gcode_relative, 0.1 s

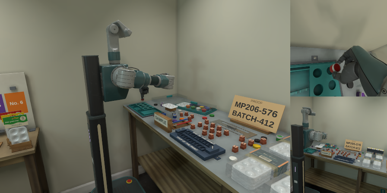R 386 335 71, 0 0 -100, 58 82 0, 12, tips 15 27 125, 15 66 126, 6 43 67, -10 41 60, -21 40 54. Base. Camera -270 -1091 488, 42 87 -25, 90 -44 -4

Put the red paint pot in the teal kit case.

G91 G1 X0.9 Y-0.4 Z-5.2 A0.0 B0.0 C0.0 S0.0
